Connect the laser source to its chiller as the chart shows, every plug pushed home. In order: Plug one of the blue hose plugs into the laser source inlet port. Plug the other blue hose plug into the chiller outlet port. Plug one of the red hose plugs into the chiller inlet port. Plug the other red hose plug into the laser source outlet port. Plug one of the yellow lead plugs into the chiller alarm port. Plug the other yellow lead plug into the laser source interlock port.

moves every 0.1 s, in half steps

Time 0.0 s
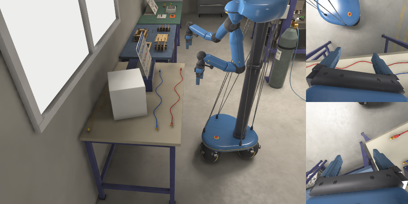C536 R584778878500600500459500409094e643733826 L586778699500600500459500409094e662745693

hold
B502502503
B508507511
B515513520
B522519529
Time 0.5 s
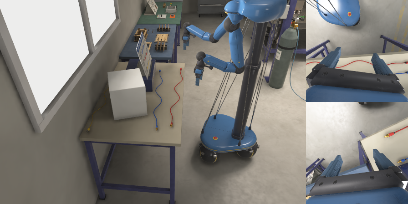C536 R573778873499600500463500407094e636733824 L583777694500600500463500407094e659745691

B527525537
B530529543
B532530545
B532530545
B530528542
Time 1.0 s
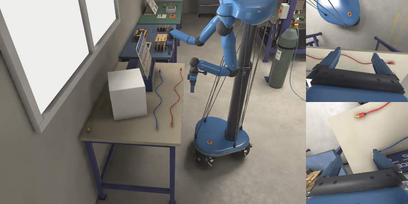C536 R528778844500600500479500402094e601733808 L568778670500600500479500402094e645745681

B526525537
B521520531
B515514522
B509507512
hold
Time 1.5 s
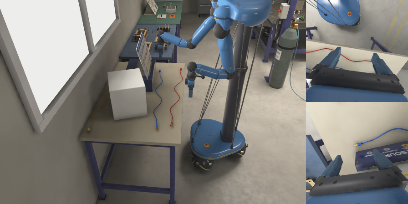C536 R508778826501600500488500401094e581733795 L563778656500600500488500401094e638745673

hold
hold
hold
hold
hold
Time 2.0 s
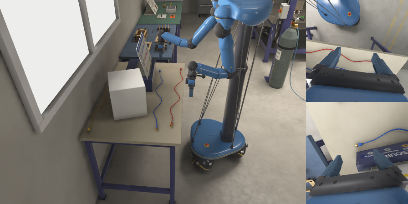C536 R509778828500600500487500401094e581733795 L564778657500600500488500401094e638745673

R498502498500506502460 L489504491500492502460
R500506500500514504460 L477508484500482504460
R498514500499524508460 L459516470499468508460
R496520496499534510500 L438522454499456512500
R493524493499546514500 L421528441497446514460
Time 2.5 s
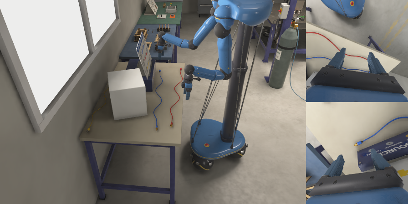C536 R508781827493600500465498406075e583735794 L552782649493600499516500401061e630746673

R489528491499554516460 L412532432495438516466
R491530493500558518466 L408534427493434515500
R492530495502560520500 L408534427491434515500
R492530495504560518500 L410532430489434513500
R492530497508560519500 L412532430487436513500
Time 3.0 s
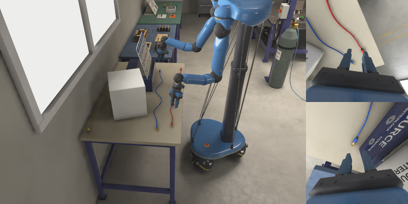C536 R505790825479597511421490439034e591740789 L526792630486598484571499430034e611748667

R494532497510560517500 L412532428485436513500
R494532497510560517500 L416530430485436511500
R494532497511560515500 L418530430485438507500
R496532498511556513500 L420530432486442505500
R496528498511548511500 L427526441486452505500
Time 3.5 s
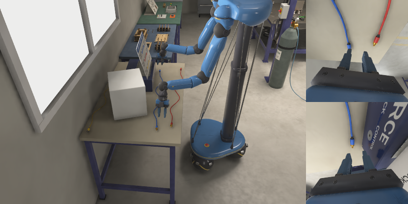C536 R504799825478592534402482488034e594742784 L503801611494593464598499480034e585744658

R498522498509538509500 L438522450490462503500
R500516498507524507500 L457514466494476503500
R502510498504514504500 L476506480496488502500
R502504500502508502500 L491504493
hold
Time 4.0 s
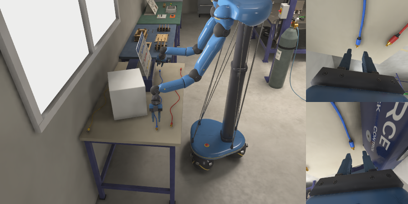C536 R504802824481589542403478504034e592741782 L495804604499592460600499496034e570736653

hold
hold
hold
hold
R502508500500500500488 L500506500500500500496
R502518500 L502516500
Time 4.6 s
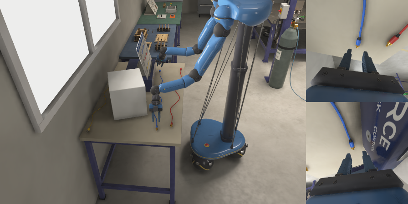C536 R504803824481589542403478504034e592741782 L495805605499592460600499496034e570736653

R502530500 L502528500500500502500
R502540500 L500538500
R502542500498498500500 L500540500
R502538500 L500536500500502500500
R502532500 L500530500
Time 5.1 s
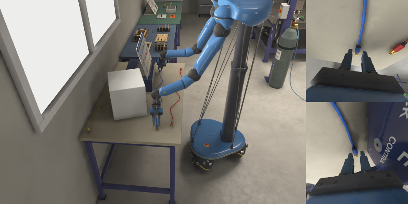C536 R504813825481589541403478504022e591741783 L495814604498591460600500496030e568735653

R502524500 L502524500
R500516500 L502514500
R500510500 L500508500
hold
hold
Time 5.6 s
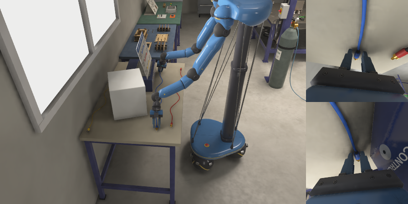C536 R504818825481589541403478504022e589740783 L495819604498591460600500495030e566734652

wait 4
L502500500
hold
hold
hold
R500500500500500500478 L500498500500500500470
hold
hold
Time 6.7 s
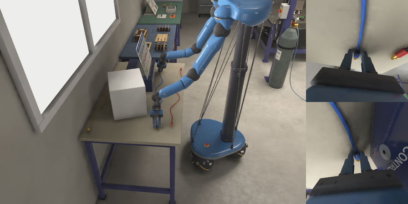C536 R504818825481589541403478504022e589740783 L495818605498591460600500495030e566734652

hold
hold
hold
R500494500 L500494500
R500486500 L500482500
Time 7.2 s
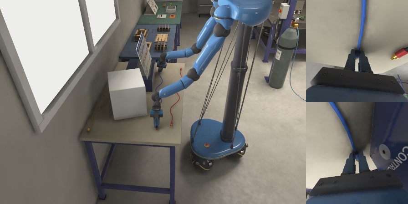C536 R504817825481589541403478504015e589740783 L495818605498591460600500495015e566734652

R504476498 L508464501
R510466497 L520446500
R516454495500494498500 L538436501500504500500
R527442494502488498500 L556428503500510500500
R541440492502484498500 L572428503500514500500
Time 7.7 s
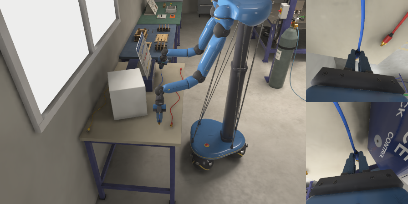C536 R507806823480589540402478499015e597743782 L502803605496592460600501491015e580741656

R551440489500478496500 L582428503500520500500
R557440487501472494500 L586432506498526498500
R562440486501468494500 L583436512498528498500
R560444481503466494500 L574448529500526498500
R557450475503464494500 L562462550500526500500
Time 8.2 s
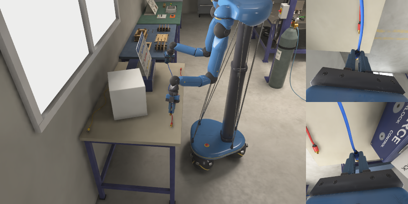C536 R523790819473590535406482472015e615748778 L524785608487591462595501469015e603748663

R549458466503464494500 L548478573500528500500
R538470455503466494500 L534492591500528498500
R528482440503466494500 L527500605500528498500
R517492427502466496500 L526504611500528500500
R509498419502466496500 L524506611500528500500
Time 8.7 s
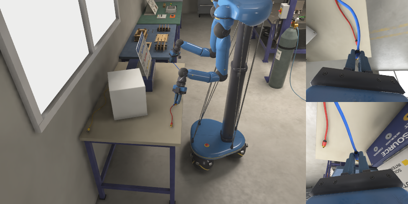C536 R532782804467590527419488442015e628748774 L535782633477591465583500445015e624747670

R506500414502466496500 L522506610502528500500
R506504412502466496500 L508508607502530500500
R502506414502466496500 L489512599502530500500
R494510417502466496500 L464518589502528500500
R483516422502466496500 L436526581502528500500
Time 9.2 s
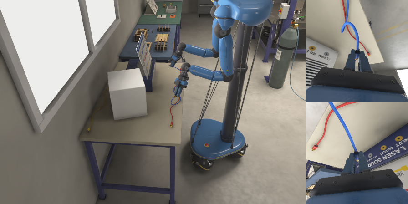C536 R533783780463591519442493419015e632748775 L535785661468591472566500425015e631746665

R471524427502466498500 L421530575502528498500
R460530432502466498500 L413530572502530500500
R451534437504466498500 L409530572502530500500
R447538441504466498500 L411530570500528500500
R445540441504466498500 L411528570500528502500
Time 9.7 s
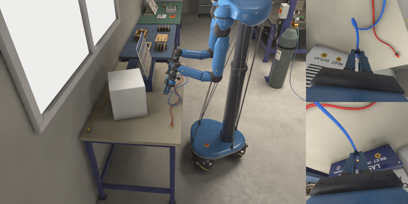C536 R521792762460591510471498404015e622748774 L512793681463591482543499410015e610748669

R445538443502470500500 L411528570502528502500
R446536449502476500500 L413528570502526500500
R450534457502482500500 L414528566500522500500
R453528468500488500500 L419528557500518500500
R458524478500494500500 L428526544502512500500
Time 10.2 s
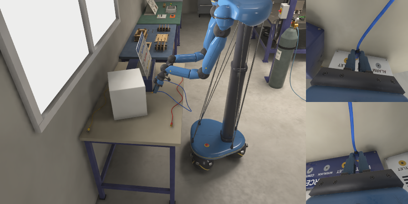C536 R506802749459591504491500400015e607746769 L489801700460591490522499403015e587744677

R467518489 L439522527
R474512498 L453518510
R482506500 L468512499
R490502501 L480508496
R496502500 L488502497
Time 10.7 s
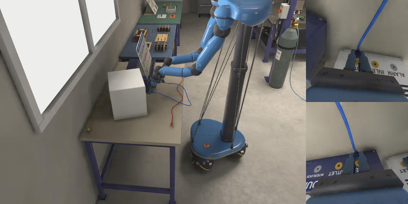C536 R499806748459591503492500400015e600744768 L477806703460591492520500402015e575739681

R498500500
L500500500
hold
hold
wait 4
R498498502500498500500 L498500498
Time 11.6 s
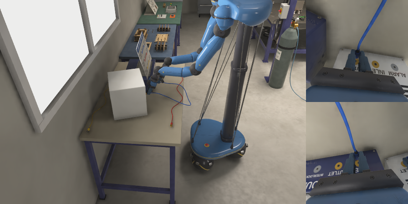C536 R499806748459591503492500400015e600744767 L476806703460591492520500402015e574739681

R494500501 L492500497
R488500501498500498500 L488500497
R486500501 L486502497500502502500
R484500503 L484502495
R486500501 L484500495
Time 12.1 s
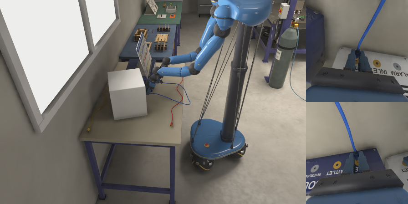C536 R496806749460592503493500400015e596743767 L473807702459591492519500402015e572737682

R488498499 L488498497
R492500501 L490498499
R492500501
hold
hold
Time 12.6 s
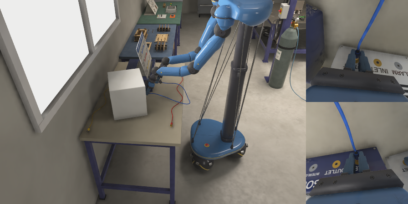C536 R495806749461592502493500400015e594742767 L472807702460591492519500402015e570736682

R492500499 L490498499
R488500501 L488500497
R482500500 L482500496
R478500502502500504500 L478500496
R478500502 L476498496
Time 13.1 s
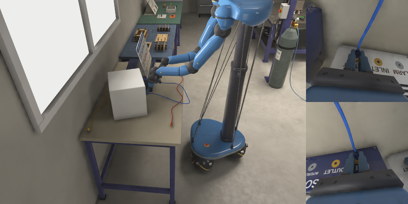C536 R493806749460592503494500400015e593741766 L471807701460591492519500402015e568735682

R474500502 L472500495500500504500
R472500501 L470500495
R470500501 L468500495
hold
hold
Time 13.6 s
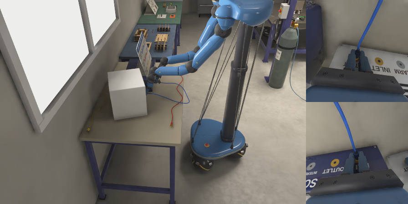C536 R492806749461592503493500400015e591741766 L470807701461592492519500402015e565734683

hold
R484498501500500504500 L484500497
R492498499 L492498499500500504500
R498498500500500502500 L498498500
R504498498 L504498502
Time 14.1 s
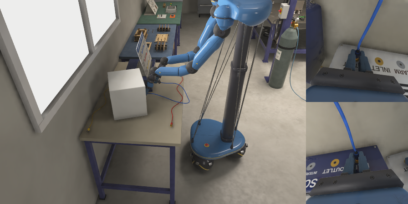C536 R492806749461592503493500400015e592741766 L470807701460591492519500402015e567735682

R504498498 L506498503500500500500
L504498502500500500500
R500498498 L502498500
R498498500 L500498500
hold
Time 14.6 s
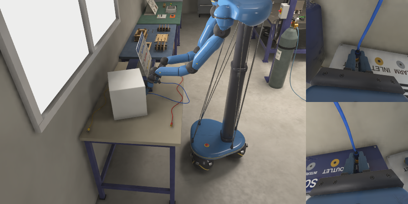C536 R492806749461592503493500400015e592741766 L470807701460591492520500402015e567735682

hold
hold
R500498500500500500519 L502498500500500500519
hold
hold
hold
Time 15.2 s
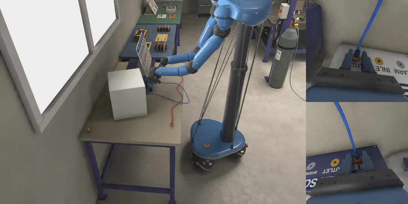C536 R492806749461592503493500400034e592741766 L470807701460591492520500402034e568735682

L500500500
hold
R502496500 L502496500
R504490498 L506488501
R512478501 L510478499
R521468508 L518468496
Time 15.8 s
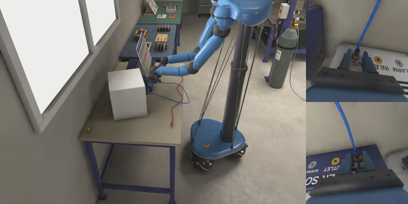C536 R493804749461592503493500400034e594742767 L471804701460591492519500402034e569736682

R532464523500504500500 L528462480500498500500
R542464542500510500500 L538464459500494500500
R552470563500520500500 L546470438500486500500
R561480580500534500500 L552480416500476500500
R566490592500548500500 L555488403498466500500
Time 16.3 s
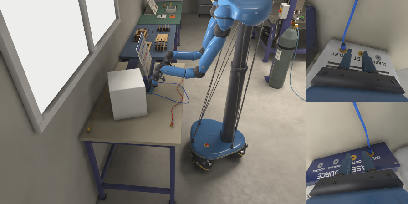C536 R506795762462592508478500402034e607746771 L481796688461591488530501404034e582743675

R567496599502560500500 L558496395498456500500
R569502601502566500500 L560502393500452500500
R571508603502566500500 L562506391500452498500
R573510603502568500500 L564508389498450498500
R573510601502568500500 L564510391498450500500
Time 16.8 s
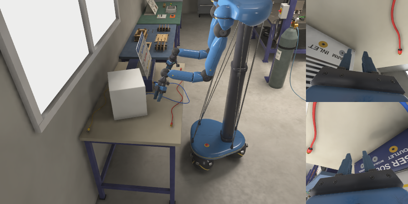C536 R526796789473592529427499432034e622748775 L498796658470591473567500426034e595746669

R573510599502566500500 L562510393500450500500
R575512599502566500500 L562512393500450500500
R573516597502566498500 L562516395498452500500
R574518595502566498500 L562518397498454500500
R570520591502560500500 L559520403498458498500
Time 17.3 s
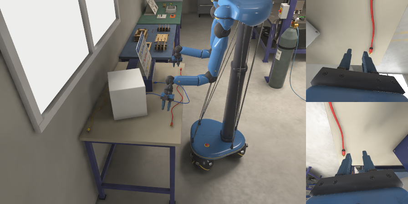C536 R547799816495592540401500488034e628748774 L514800629485591463593501463034e602748666

R563520582502550500500 L552518414498466498500
R550516565502534498500 L540514433498476500500
R534510543502520498500 L526510454500486500500
R518506524 L514506475
R507504509500502500500 L505502490
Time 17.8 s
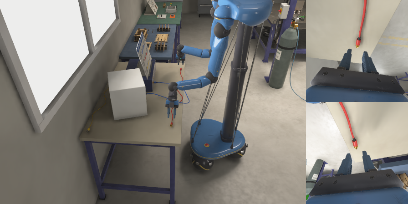C536 R559803830506591540401500516034e628748774 L523803613493592461598500482034e603748664

R502502502 L500500498498500500500
hold
hold
R500508500500500500496 L500508500500500500496
R500518500 L500518500
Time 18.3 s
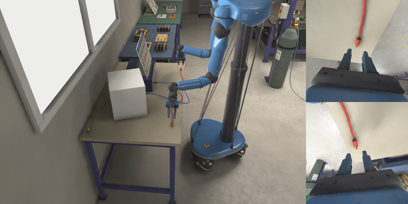C536 R559804830506591540401500516034e628748774 L524804613493591460598500482034e603748664

R500530498 L500530498
R502540498502502500500 L500540498
R502542498 L498542498
R500540498500500500500 L498538500
R500532500 L500530500
